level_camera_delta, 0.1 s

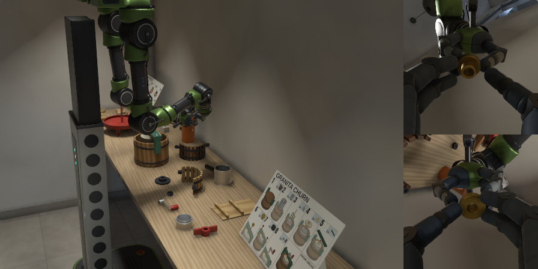R -26 647 2108, -37 46 81, -62 -77 16, 20, tips 0 -18 144, 12 19 146, -12 18 146. L -39 665 2137, 36 -50 -79, 63 75 -19, 30, tips 0 24 145, 12 -22 146, -12 -23 146. Base. Camera 1753, 1 34 94, 100 -2 0

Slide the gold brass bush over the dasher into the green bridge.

R498495492499496497485t500510496i500492497m500491497 L487506530500498500501t500500500i500500500m500500500 B500500500
